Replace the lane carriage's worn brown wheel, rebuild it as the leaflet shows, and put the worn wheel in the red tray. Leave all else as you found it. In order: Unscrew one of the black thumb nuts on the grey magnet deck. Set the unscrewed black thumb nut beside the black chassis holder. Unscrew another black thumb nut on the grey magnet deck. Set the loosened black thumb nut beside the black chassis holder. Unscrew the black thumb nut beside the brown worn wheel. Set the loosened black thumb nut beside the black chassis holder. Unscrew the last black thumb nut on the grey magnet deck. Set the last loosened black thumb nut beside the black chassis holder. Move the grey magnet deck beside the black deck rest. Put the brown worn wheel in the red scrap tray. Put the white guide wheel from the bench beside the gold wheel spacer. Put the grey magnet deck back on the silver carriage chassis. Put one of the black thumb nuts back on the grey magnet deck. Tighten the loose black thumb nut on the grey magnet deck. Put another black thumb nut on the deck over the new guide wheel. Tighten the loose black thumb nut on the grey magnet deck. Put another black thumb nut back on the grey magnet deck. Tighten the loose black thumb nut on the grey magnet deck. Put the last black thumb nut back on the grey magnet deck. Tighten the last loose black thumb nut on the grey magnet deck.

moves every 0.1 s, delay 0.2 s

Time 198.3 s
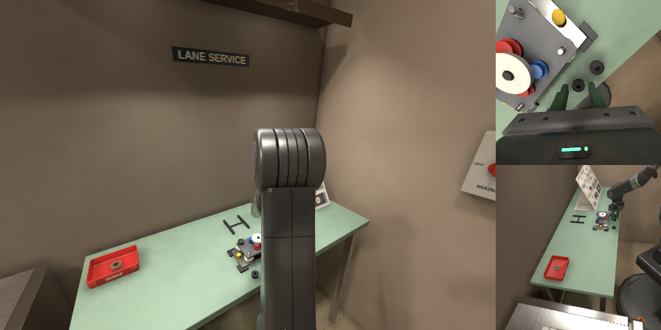C521 R527650388500600500598500478038e513526324

R500501499
hold
R500500499500500500462
hold
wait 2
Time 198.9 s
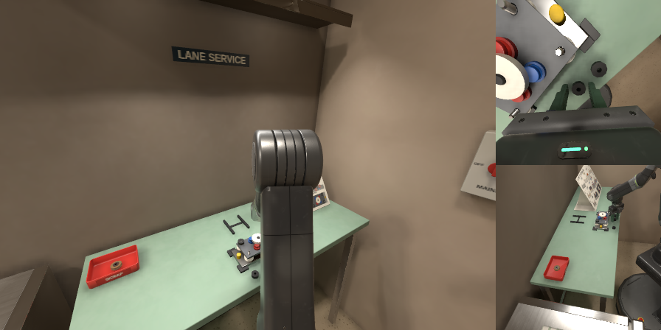C521 R527651388500600500598500478038e513526325

hold
hold
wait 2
R500490499500492500500
R500480499500482500500
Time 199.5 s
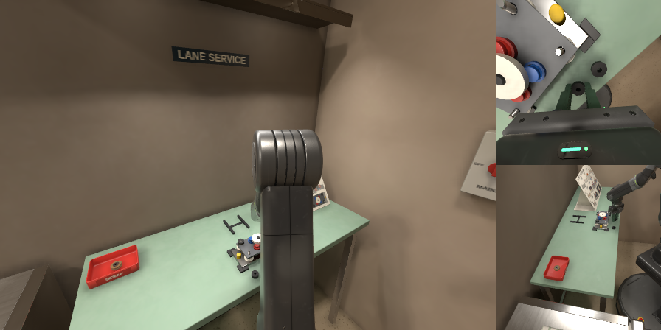C521 R527651388500600500598500478024e513526325

R500469499500473500500
R501463500500466500500
R501462504500462500500
R500467511500462500500
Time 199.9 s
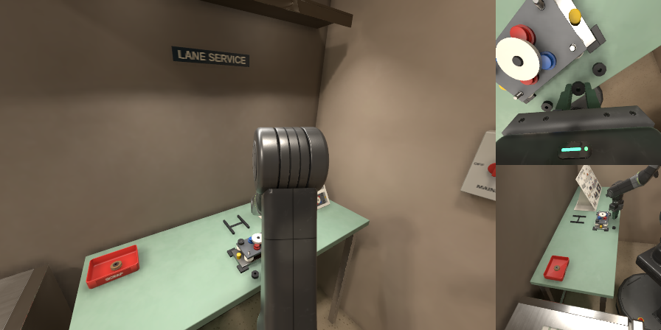C521 R527641388500600500600500510024e514523317

R500478526500462500500
R501488539500463500500
R501495537500470500500
R501497527500478500500
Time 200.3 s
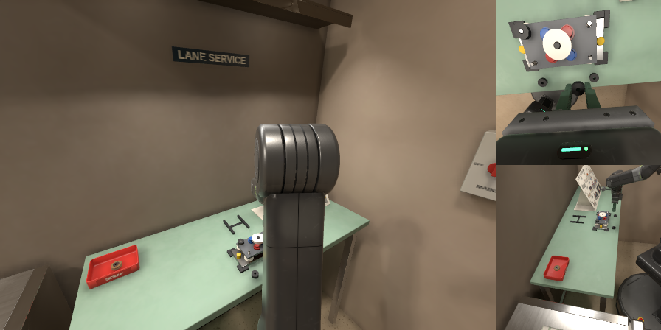C521 R527629397500600500578500563024e514524320

R501498514501488500500
hold
hold
hold
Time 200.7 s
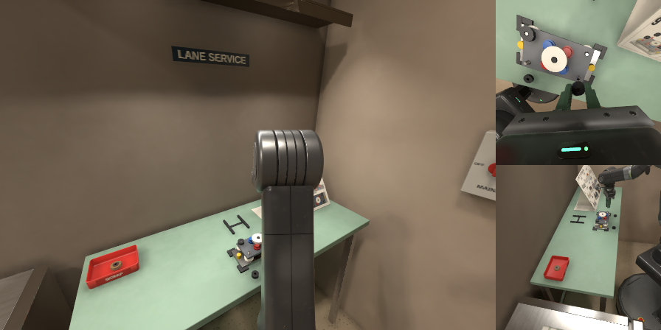C521 R527627405500600500558500581024e514525324

hold
R500504499500489499500
R500509499500476499500
R500514499500463500500
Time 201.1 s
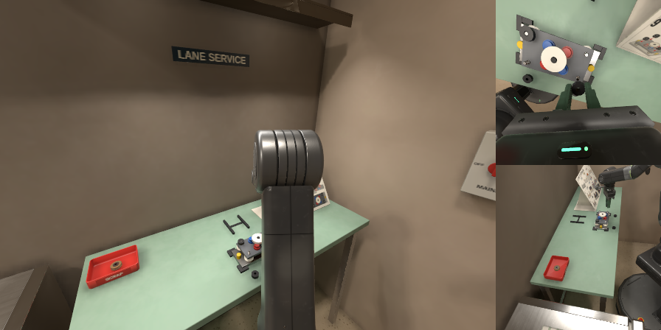C521 R527627405500600500557500582024e514525324

R500516499500453500500
R500514499500448500500
R500510499500447500500
R500506499500448500500
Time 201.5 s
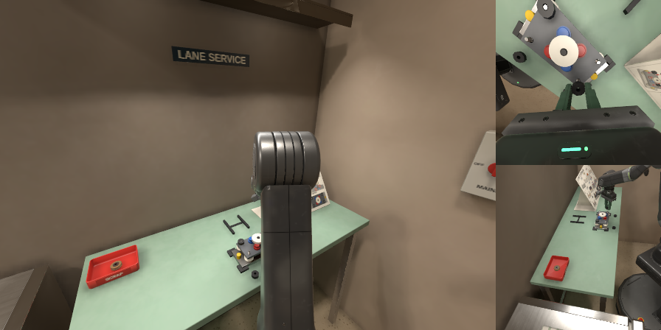C521 R527634405500600500499500600024e514527328

R500503499501448500500
R500502498501447500500
R501502498500449500500
R501502499500458500500
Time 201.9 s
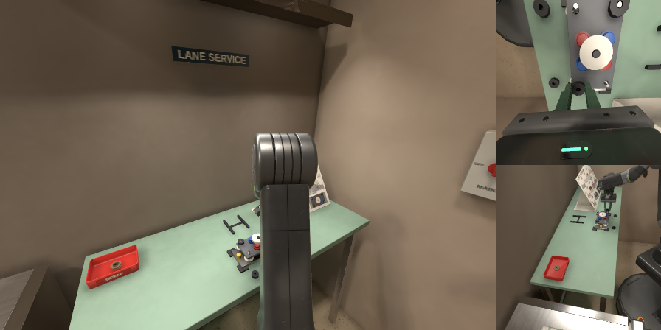C521 R527636405500600500428500569024e514527328

R500501499500470500500
R500500499500484500500
hold
hold
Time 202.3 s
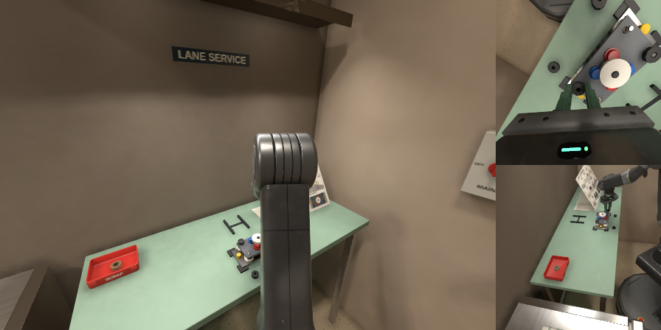C521 R527637405500600500402500520024e514527329

R500502499
R500504498500505500500
R500502498500525500500
R500501498500547500500
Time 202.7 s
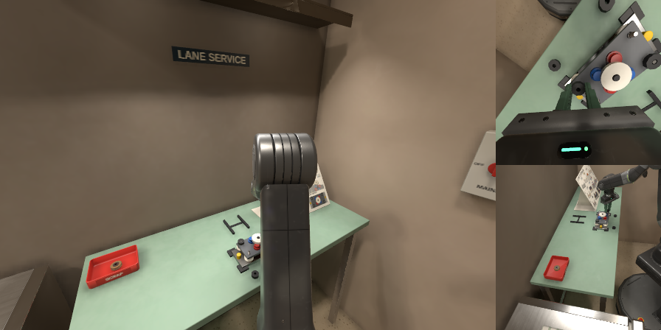C521 R527638405499600500402499520024e514528329

R500501498500558500500
R500501498500560500500
R500501498500559500500
R499501499500559500500
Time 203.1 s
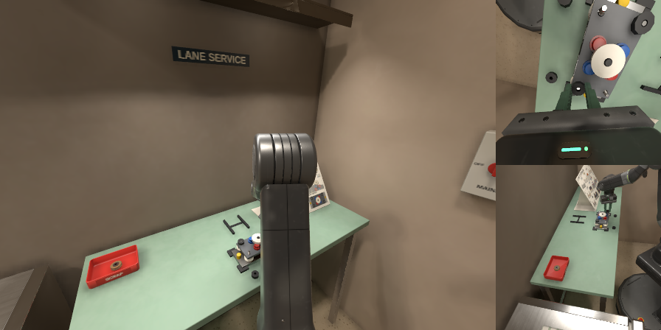C521 R527638405500600500437500578024e514527329

R499501499500560500500
R499501499500560500500
R499501499500560500500
R499501499500560500500
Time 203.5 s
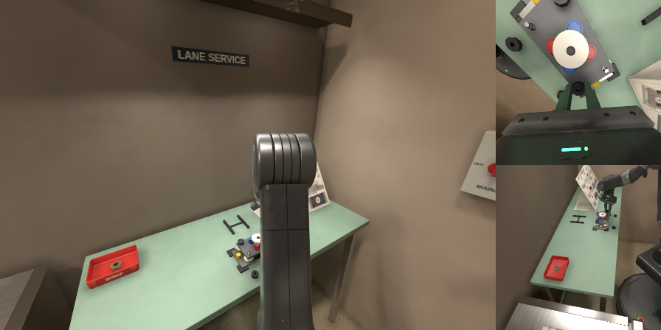C521 R527638405500600500521500598024e513528329

R500501500500559500500
R500501500500559500500
R500501500501560500500
R500501500501560500500
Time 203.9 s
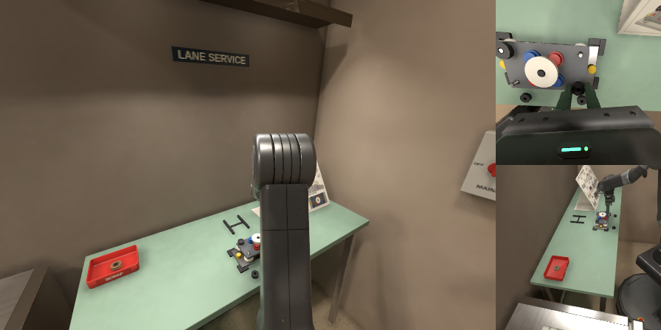C521 R527640406500600499589500546024e513529331

R500501500501560500500
R500501500501560500500
R500501500501559500500
R501501500501559500500
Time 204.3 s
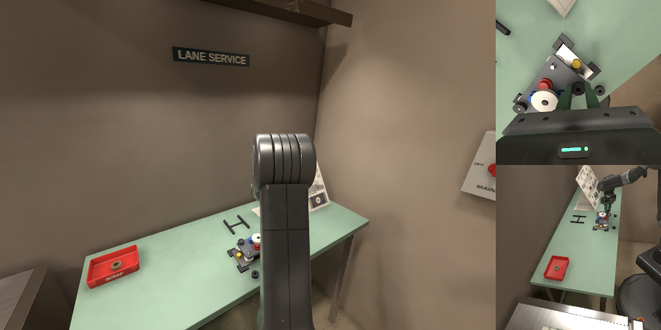C521 R527640406500600500591500459024e513529331

R501501500501560500500
R501501500501560500500
R501501500501560500500
R501501499501560500500
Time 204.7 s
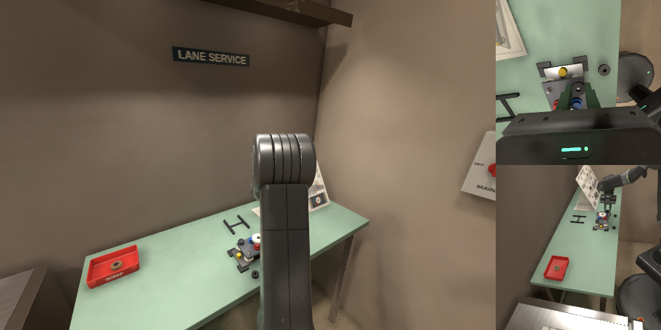C521 R527640406500600500525500403024e514529331

R501501499500560500500
R501501499500559500500
R501501499500559499500
R501501499500556500510
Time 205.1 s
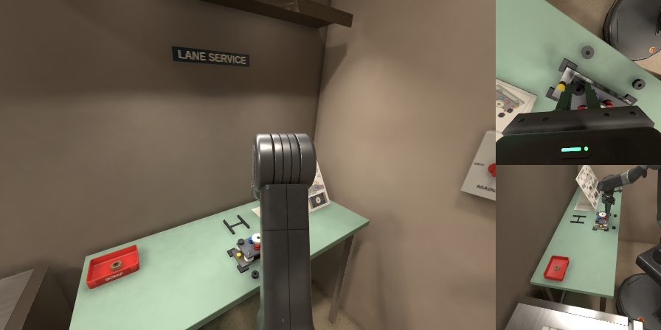C521 R527640407500600500440500420024e514529331

R501501498500536500509
R501501498500515499500
hold
hold
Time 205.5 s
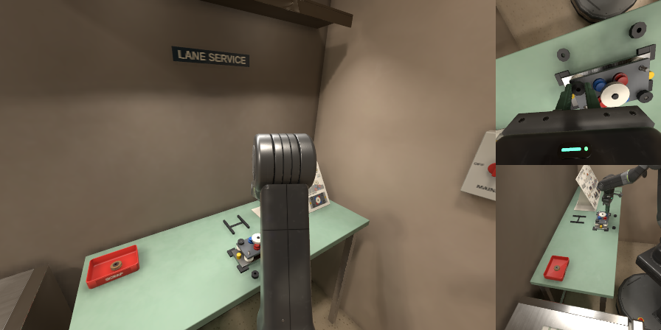C521 R527640407500600500404500472024e514529331

hold
hold
hold
R500499499500475500500
R500499499500450500500
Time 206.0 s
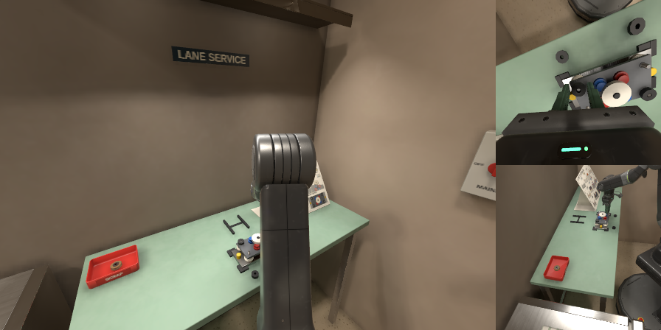C521 R527639405500600500404500474033e513528330

R500499499500442500500
R500499499500441500500
R500499499500441500500
R500499499500441500500
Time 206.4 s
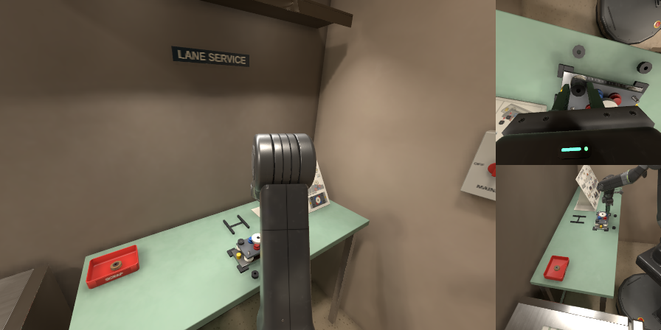C521 R527639405500600500453500412033e513528329

R500499499500441500500
R500499499500441500500
R500499499500441500500
R500499499500441500500
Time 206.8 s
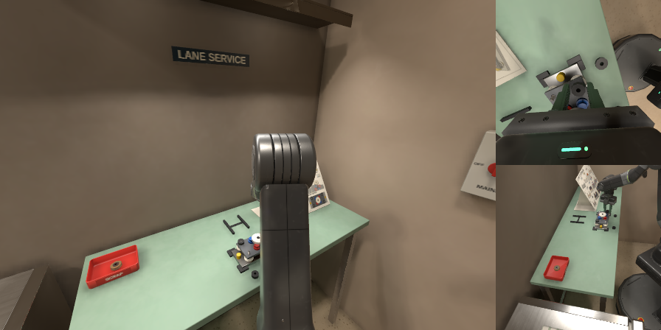C521 R527639405500600500539500408033e513528329

R500499499500441500500
R501499499500441500500
R501499499500441500500
R500500499500441500500
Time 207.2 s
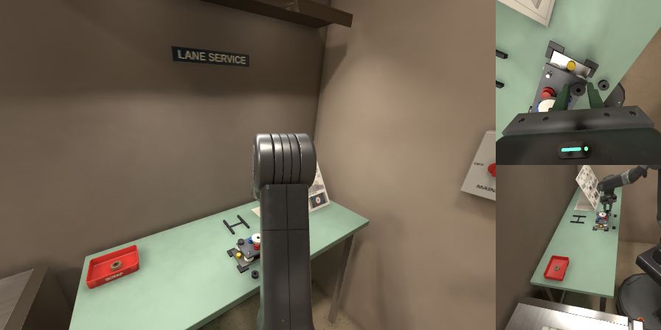C521 R527639405500600500596500473033e514528329

R500500499500441500500
R500499499500441499500
R500499499500441499500
R500499499500441500500
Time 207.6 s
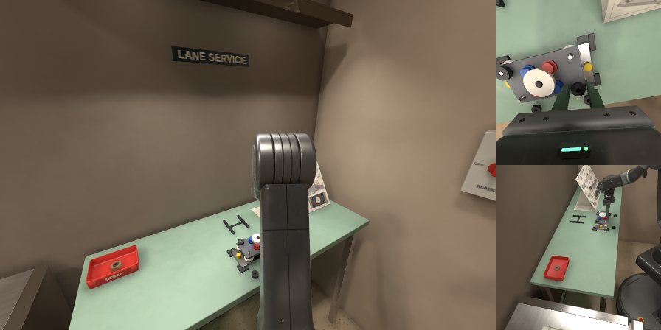C521 R527639405500600500581500559033e514528329

R500499499500441500500
R500499499500441500500
R500499499500441500500
R500499499500441500500
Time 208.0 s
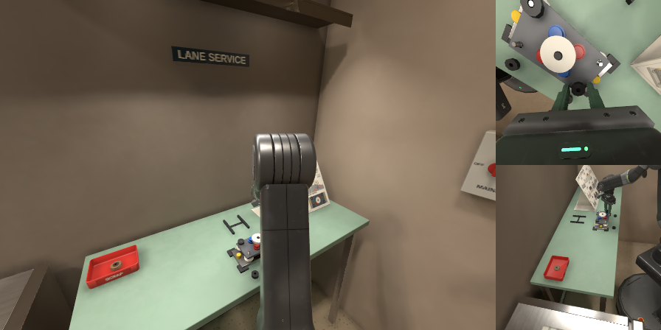C521 R527639405500600500505500600033e513528329

R500499499501441500500
R500499499501441500467
R500499499500441500500
R500500499500445500500
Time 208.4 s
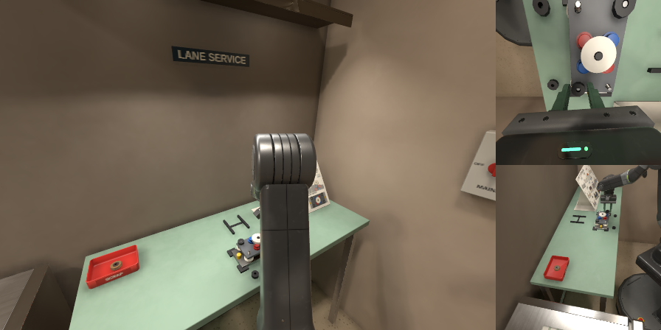C521 R527638405500600500425500566033e513527329

R500500499500467500500
R500499499500493500500
R500500499500523500500
R500500499500547500500
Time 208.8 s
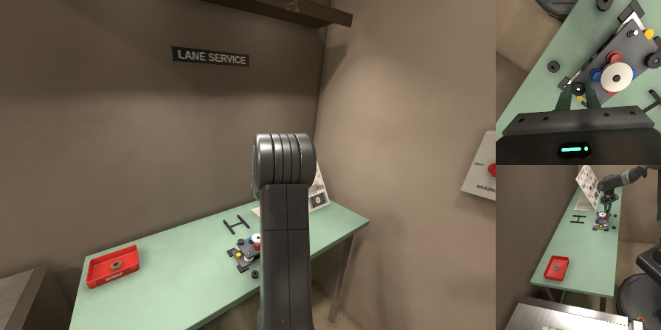C521 R527638405500600500402500522025e513528329

R500500499500558500500
R500500499500559500500
R500500499500559500500
R500500499500559500500
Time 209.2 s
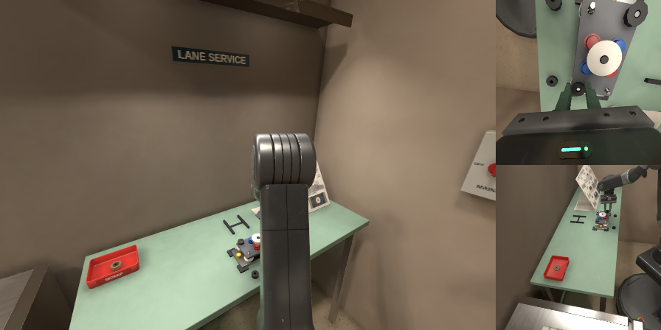C521 R527639405500600500447500585025e513528329

R500500499500559500500
R500500499500558500500
R500500499500558500500
R500500499500559500500
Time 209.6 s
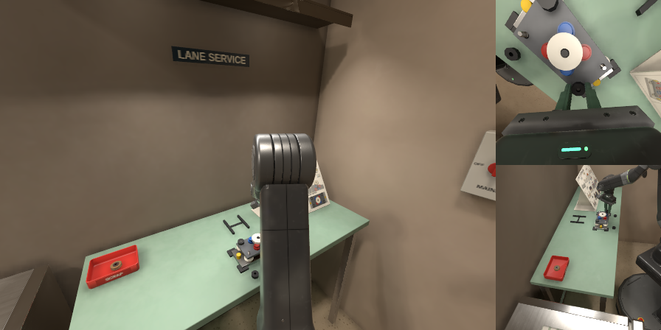C521 R527639405500600500533500595025e513528330

R500500499500559500500
R500500499500559500500
R500500499501559500500
R500500499501559500500
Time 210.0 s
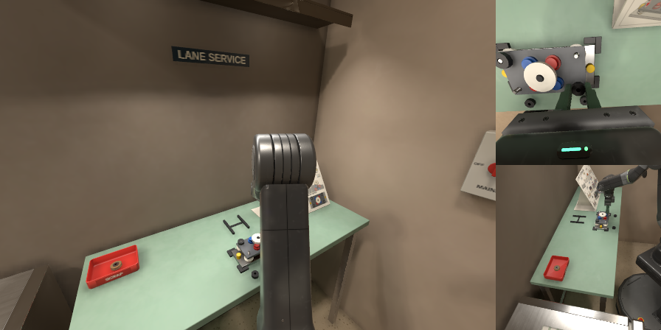C521 R527639405500600500594500534025e513528330

R500500499500559500500
R500500499500559500500
R500500499500559500500
R500500499500558500500
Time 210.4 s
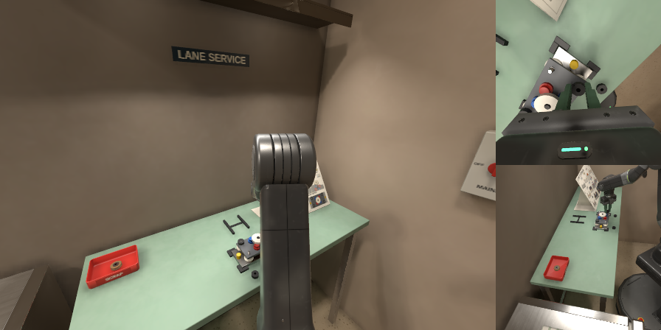C521 R527639405500600500585500448025e514528329

R500500499500558500500
R500500499500559500500
R500500499500559500500
R500500499500559500500
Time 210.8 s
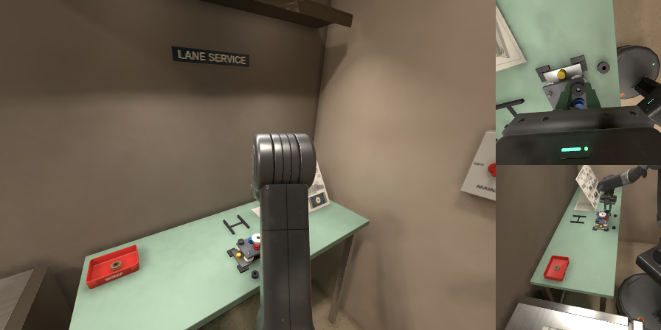C521 R527639405500600500513500401025e513528329

R500500499500559500500
R500500499500559500500
R500500499500559500500
R500500499500555500510
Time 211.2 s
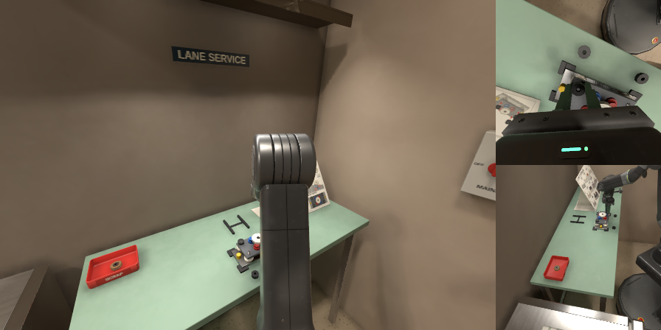C521 R527639405500600500431500428025e513528330

R500500499500535500508
R500500499500513500500
R500500499500503500500
hold
